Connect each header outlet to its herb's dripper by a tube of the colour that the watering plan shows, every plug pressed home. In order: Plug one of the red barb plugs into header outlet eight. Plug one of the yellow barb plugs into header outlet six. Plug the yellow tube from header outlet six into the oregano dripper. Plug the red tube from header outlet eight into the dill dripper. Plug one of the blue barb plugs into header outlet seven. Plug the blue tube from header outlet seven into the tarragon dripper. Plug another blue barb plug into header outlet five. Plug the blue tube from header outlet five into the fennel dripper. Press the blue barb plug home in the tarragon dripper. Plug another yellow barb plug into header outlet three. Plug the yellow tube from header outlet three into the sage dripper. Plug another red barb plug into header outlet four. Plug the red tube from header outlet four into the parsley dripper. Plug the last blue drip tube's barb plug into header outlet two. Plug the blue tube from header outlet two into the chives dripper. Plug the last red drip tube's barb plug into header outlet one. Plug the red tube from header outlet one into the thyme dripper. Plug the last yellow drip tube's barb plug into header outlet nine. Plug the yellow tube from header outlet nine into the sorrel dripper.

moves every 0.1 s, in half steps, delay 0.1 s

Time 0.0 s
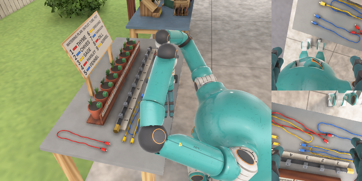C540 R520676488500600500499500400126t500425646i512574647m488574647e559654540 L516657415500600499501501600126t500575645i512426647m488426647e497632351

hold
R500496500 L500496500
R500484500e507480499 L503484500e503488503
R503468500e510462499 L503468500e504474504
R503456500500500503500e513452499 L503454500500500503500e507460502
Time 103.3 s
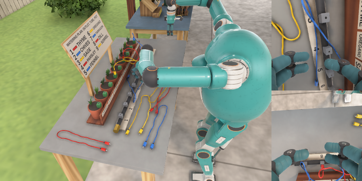C540 R549676612502600499473499404026t500478629i512521630m488521631e621630626 L487706519476596513415473546026t500522629i512479631m488479631e503640438

B500489500
B499482500
B499477500
B499473500
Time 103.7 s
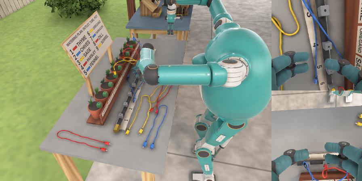C540 R551676619502600499473499404026t500478629i512521630m488521631e623630633 L489706526476596513416473546026t500522629i512479631m488479631e505640444

B499469500
B499466500
L501500501 B500465500
B500465500
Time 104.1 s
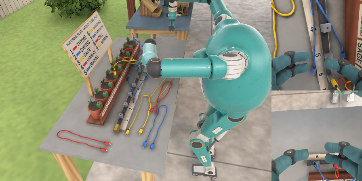C540 R556676633502600499473499404026t500478629i512521630m488521631e627630646 L494706540476596513416473546026t500522629i512479631m488479631e510640458

B499466501
B499468501
B499470500
B499473500
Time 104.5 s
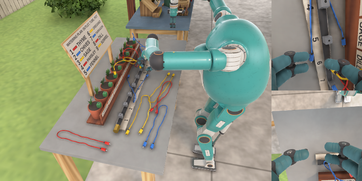C540 R560676647502600499473499404026t500478629i512521630m488521631e631630660 L498706553476596513415473546026t500522629i512479631m488479631e514640472

B499478500
B500483500
B500489500
B500495500
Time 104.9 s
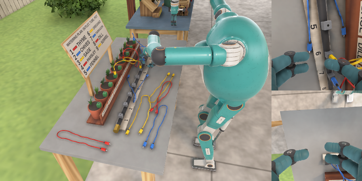C540 R562676654502600499473499404026t500478629i512521630m488521631e634630668 L500706561476596513415473546026t500522629i512479631m488479631e516640479

hold
hold
L500522500499500501500
L501544501497500503500
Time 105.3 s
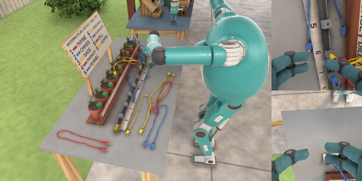C540 R562676654502600499473499404026t500478629i512521630m488521631e634630668 L500708561476596513416473546026t500522629i512479631m488479631e516640480

L503564503494500503500
L503572503493500504500
L501572501494500506500
L500566500496500504500
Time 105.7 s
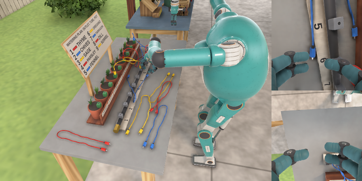C540 R562676654502600499473499404026t500478629i512521630m488521631e634630668 L501723561473596508416473547026t500522629i512479631m488479631e517648484

L500552500
L499540499
L499524499
L499514499
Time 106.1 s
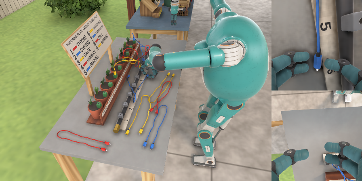C540 R562676654502600499473499404026t500478629i512521630m488521631e634630668 L501732561473596507417473548026t500522629i512479631m488479631e518654485

L500506500
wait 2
Lt500495500i500505500m500505500
hold
Lt500495500i500505500
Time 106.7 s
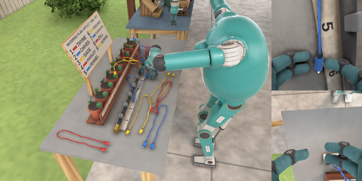C540 R562676654502600499473499404026t500478629i512521630m488521631e634630668 L501732561473596507417473548021t500520629i512481631m488481630e518654485

Lt500497500i500505500m500505500
Lt500497500i500505500m500504500
Lt500497500i500505500m500504500
Lt500497500i500505500m500504500
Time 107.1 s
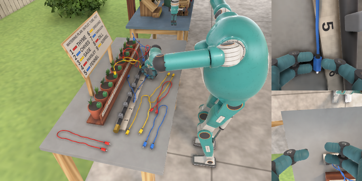C540 R562676654502600499473499404026t500478629i512521630m488521631e634630668 L501732561473596507417473548011t500515630i512487631m488486630e518654485

Lt500496500i500505500m500504501
Lt500501500i500505500m500500501
Lt500497498i500503499m500502499
Lt500490493i500508494m500508495
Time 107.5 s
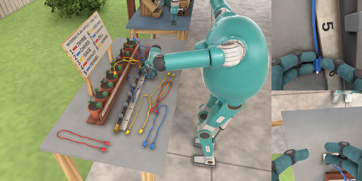C540 R562676654502600499473499404026t500478629i512521630m488521631e634630668 L501732561473596507417472548008t500515630i512491632m488488631e518654485

Lt500483488i500512491m500513492
Lt500481487i500514490m500514492
Lt500480486i500515490
Lm500514493
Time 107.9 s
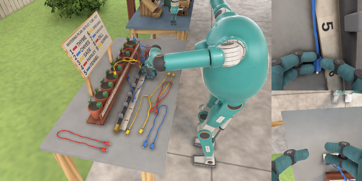C540 R562676654502600499473499404026t500478629i512521630m488521631e634630668 L501732561472596508417472548007t500514630i512491631m488489630e518654485

hold
hold
L497482500499500501500
L494458500500502503500
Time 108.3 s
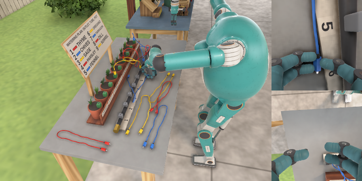C540 R562676654502600499473499404026t500478629i512521630m488521631e634630668 L500731561472596507417472548007t500514631i512491631m488489630e518653485

L487428501500508508500
L482412504500512514500
L472396505500516520500e496430490
L466388505498520524500
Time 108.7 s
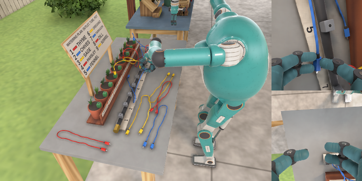C540 R562676654502600499473499404026t500478629i512521630m488521631e634630668 L496713561463593510424464555007t500514631i512491631m488489630e516642483

L462382503495520527500
L462384503495520527500
L463382505495522530500
L466382505494520531500
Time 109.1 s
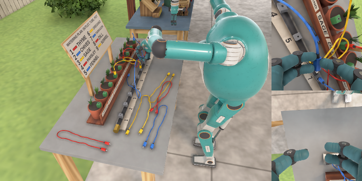C540 R562676654502600499473499404026t500478629i512521630m488521631e634630668 L487687563447583515443452567007t500514631i512491631m488489630e517627480

L473382504492518530500
L479378504492520530500e517432489
L483376502491518531500e520432489
L487378501489518532500e521438491
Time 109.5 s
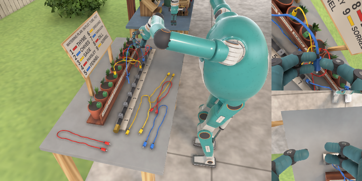C540 R562676654502600499473499404026t500478629i512521630m488521631e634630668 L481660563432571519465446577007t500514631i512491631m488489630e521613478

L487378501489516532500e521444491
L487378501489516532500e523448492
L487378501488514534500e524450493
L487376501488514534500e527450494
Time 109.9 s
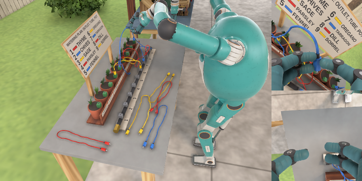C540 R562676654502600499473499404026t500478629i512521630m488521631e634630668 L478632564419554522488447584007t500514631i512491631m488489630e526601476

L486380502485512534500
L486376502485510534500
L487380501485510534500
L487378501485508534500
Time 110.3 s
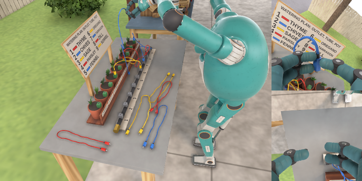C540 R562676654502600499473499404026t500478629i512521630m488521631e634630668 L475605564410535525508457590007t500514631i512491631m488489630e532592476

L487376501484508535500t500480484
L487378504484506535500e528464509
L486378502484504535500e528466509
L487380501484504535500e524472510
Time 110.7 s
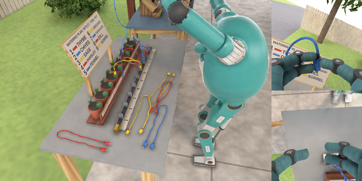C540 R562676654502600499473499404026t500478629i512521630m488521631e634630668 L471578565405515526521473594007t500514631i512491631m488489630e537585477

L487378501484502535500e524476513
L487380501485502534500e525476518
L490390504485500531500
L500398508485498531500
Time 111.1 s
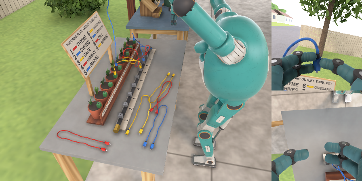C540 R562677654502600499473499404026t500478629i512521630m488521631e633630668 L468552565404495527527490596007t500514631i512491631m488489630e542580482

L524414516488498525500
L543444522494500517500
L566470528498500510500
L580488534498500504500
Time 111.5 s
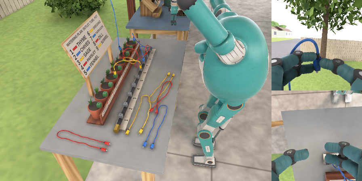C540 R562676654502600499473499404026t500478629i512521630m488521631e634630668 L477538570405483527527500596007t500514631i512491631m488489630e548575487

L588496540
L591500540
L592502539
L592502539
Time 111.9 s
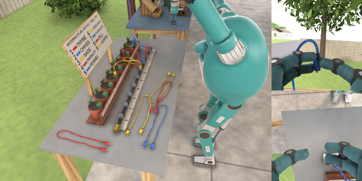C540 R562676654502600499473499404026t500478629i512521630m488521631e634630668 L497537579405482527527500596007t500514631i512491631m488489630e555571492

L590500539
L591500540
L591502540
L590502539e537498545
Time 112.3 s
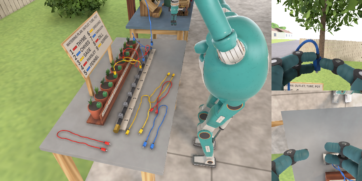C540 R562676654502600499473499404026t500478629i512521630m488521631e634630668 L517537587405482527527500596007t500513631i512491631m488489630e565569501

L587506536e534502545
L580516534
L562540527
L545564518
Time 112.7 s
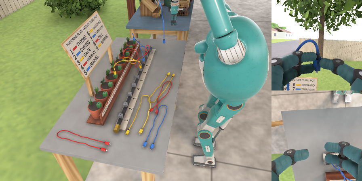C540 R562676654502600499473499404026t500478629i512521630m488521631e634630668 L534541595405482527527500596006t500513631i512491631m488489630e571569509

L524590510
L508608506t500480483i500515491m500514494
L500618503
L497620500
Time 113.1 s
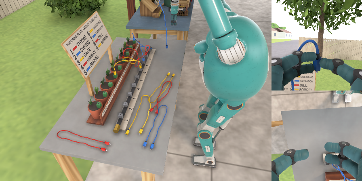C540 R562676654502600499473499404026t500478629i512521630m488521631e634630668 L537564596405482527527500596006t500513630i512491632m488488631e567572510

L496614496e483516514
L490606493t500481485i500516489m500515491
L486596488
L480594488499498499500
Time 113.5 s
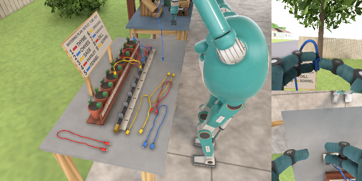C540 R562676654502600499473499404026t500478629i512521630m488521631e634630668 L536588594405482527528500596006t500512629i512490632m488488632e562576513

L478588485
L475586480500498497500e486516508
L463584469499496496500e497502500
L450580459499494496500t500482486i500517488m500516490e489504494
